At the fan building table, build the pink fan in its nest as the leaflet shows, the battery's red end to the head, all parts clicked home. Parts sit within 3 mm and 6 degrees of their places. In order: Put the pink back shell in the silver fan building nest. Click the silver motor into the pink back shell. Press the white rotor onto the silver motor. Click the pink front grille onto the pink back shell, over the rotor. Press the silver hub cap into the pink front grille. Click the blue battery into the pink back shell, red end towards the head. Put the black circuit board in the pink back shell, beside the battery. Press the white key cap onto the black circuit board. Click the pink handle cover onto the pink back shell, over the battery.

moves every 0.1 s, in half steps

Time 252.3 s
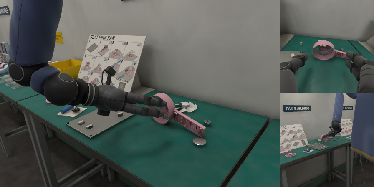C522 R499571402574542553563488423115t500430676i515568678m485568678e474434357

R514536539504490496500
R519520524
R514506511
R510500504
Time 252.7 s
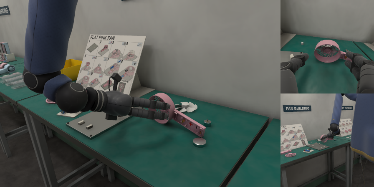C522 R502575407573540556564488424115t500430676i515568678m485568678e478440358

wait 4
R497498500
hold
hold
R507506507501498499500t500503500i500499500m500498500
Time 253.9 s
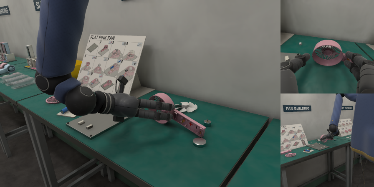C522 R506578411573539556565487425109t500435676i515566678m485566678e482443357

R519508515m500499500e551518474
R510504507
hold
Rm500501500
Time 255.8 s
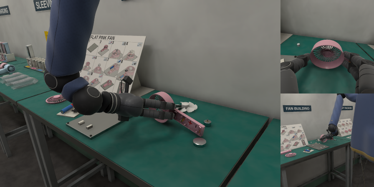C522 R509579413572539557565488425097t500438677i515557678m485557678e487445354

R494460503499506510500
R490452507499512518500
R480456514499516527500
R472468520497518531500
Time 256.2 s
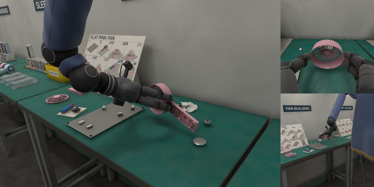C522 R508571415571548551560495420097t500438677i515557678m485557678e492435345

R469478523495518534500
R469486523496518535500
R473490521497518534500e536494460
R475494520497518534500e534500466
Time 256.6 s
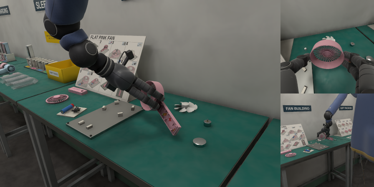C522 R502569419564566540549506413097t500438677i515557678m485557678e499431336

R475494520497520534500
R476496519497520534500
R476498519496518535500
R478498517497518534500
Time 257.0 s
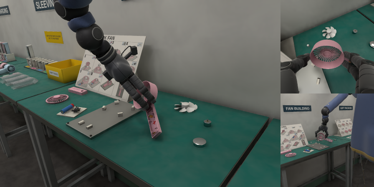C522 R496569423549582529531515406097t500438677i515557678m485557678e505433331

R478496517497520534500
R478496517497520534500
R478498517497518534500
R480498517497518534500
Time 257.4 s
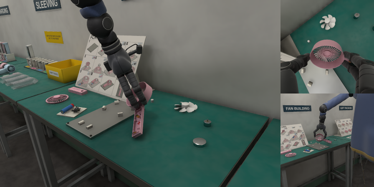C522 R492569426531593522513519403097t500438677i515557678m485557678e512438326

R480498517497520534500
R479500519497520534500
R479498519497518534500
R478498517497520534500e527540487
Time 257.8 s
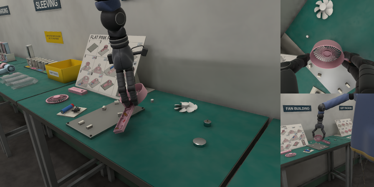C522 R487569430510598517494517402097t500438677i515557678m485557678e518446323

R478500517497520534500
R476500519497518534500
R476500519497518534500
R473502519497520534500
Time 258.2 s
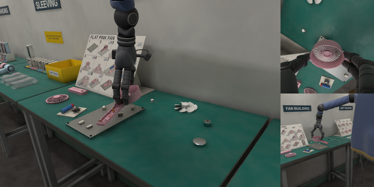C522 R483570433490598515478513403097t500438677i515557678m485557678e523455321

R470504521497520534500
R469508523499520533500
R468518524497516528500
R468528521497512523500
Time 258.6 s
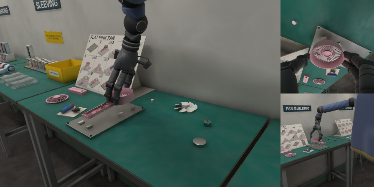C522 R476572438470594516463504407097t500438677i515557678m485557678e527467320

R477530514500508514500
R489524506
R496514501
R497508500
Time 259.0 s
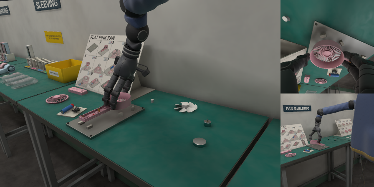C522 R474578440465592517459502409097t500438677i515557678m485557678e528474321

hold
hold
R497498500
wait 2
R496508499499502499500
R494520500499502496500
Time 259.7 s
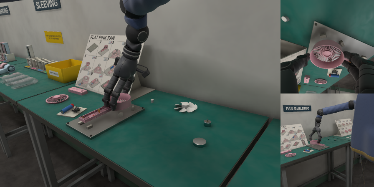C522 R474579440465592517459502409097t500438677i515557678m485557678e528475321

R494526500
R497522500
R499512499
hold
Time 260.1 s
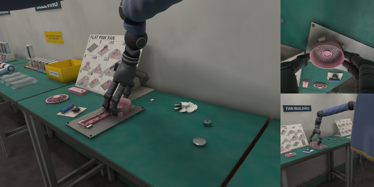C522 R473584440467593517459502409097t500438677i515557678m485557678e528478322

hold
Rt500508500i500493500m500494500
Rt500503500i500498500m500498500
Rt500499500i500501500m500501500
Rt500498500i500502500m500502500
Rt500497500i500504500m500504500
Rt500496500i500505500m500505500
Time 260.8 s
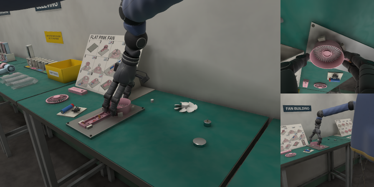C522 R473584439467593517459502409103t500435677i515560678m485560678e528478322

Rt500493500i500509500m500509500
Rt500496500i500507500
hold
hold
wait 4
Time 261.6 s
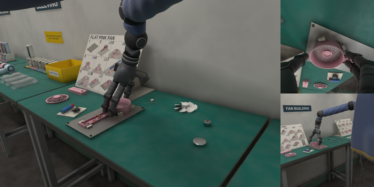C522 R473584439467593517459502409115t500430677i515568678m485568678e528478322

R497486500
R497474500
R497460500e497472497
R500452500t500507500i500497500m500496500e496470499
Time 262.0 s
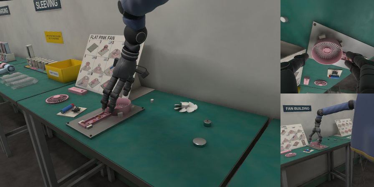C522 R473578439467593517459502409115t500430677i515568678m485568678e528474321

R510458496499504499500t500515500i500489500m500488500
R524472487499512499500i500489500
R548484474497526497500t500508500i500489500m500488500
R572492464494538494500i500489500m500488500
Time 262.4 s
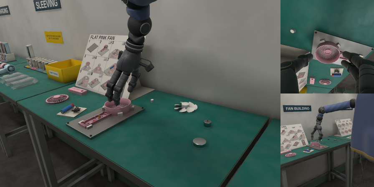C522 R481573436471594520447501415089t500444677i515556678m485555678e530471316

R583498458491552492500t500502500i500488500m500488500
R585502457490562490500t500504500i500488500m500488500
R580502458489566489500t500507500i500488500m500488500e518494459
R577504461487568490500t500511500i500488500m500488500
